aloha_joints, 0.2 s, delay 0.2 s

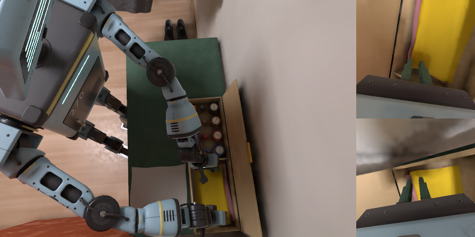R joints 89 19 -99 40 -105 37 -81, 741 -247 56, 58 4 -81, -75 -36 -56, 18. L joints 92 -13 -115 41 60 -48 6, 653 -68 54, 61 -4 -79, -75 -34 -56, 18. Torso joints 491. Base. Camera 517 -165 1039, -9 25 -96, 94 35 0
[1.610, -0.219, -2.015, 0.718, 1.050, -0.835, 0.106, 0.16, 1.556, 0.334, -1.725, 0.690, -1.832, 0.648, -1.409, 0.16, 0.491, 0.000, 0.000, 0.000]

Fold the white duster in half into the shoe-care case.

[1.668, -0.178, -1.951, 0.808, 1.121, -0.901, 0.065, 0.24, 1.621, 0.379, -1.731, 0.788, -1.820, 0.768, -1.391, 0.24, 0.491, 0.000, 0.000, 0.001]
